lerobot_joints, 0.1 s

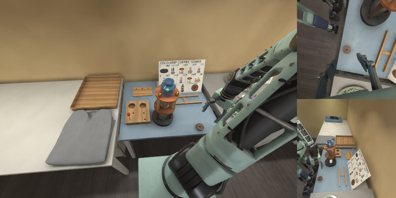R joints 61 23 19 120 -12 39 29, 323 -286 191, 0 0 -100, 89 46 0, 79. Torso joints 351. Base. Camera -3 129 764, 64 -5 -76, -8 -100 0
{"j1.pos": 60.7, "j2.pos": 23.5, "j3.pos": 18.9, "j4.pos": 119.7, "j5.pos": -11.8, "j6.pos": 38.8, "j7.pos": 28.8, "grip.pos": 57, "t1.pos": 351.5, "forward.pos": 0.0, "left.pos": 0.0, "turn_left.pos": 0.0}

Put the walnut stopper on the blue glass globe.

{"j1.pos": 58.7, "j2.pos": 30.0, "j3.pos": 16.8, "j4.pos": 121.1, "j5.pos": -16.5, "j6.pos": 30.9, "j7.pos": 33.0, "grip.pos": 57, "t1.pos": 351.5, "forward.pos": 0.0, "left.pos": -0.2, "turn_left.pos": 0.0}
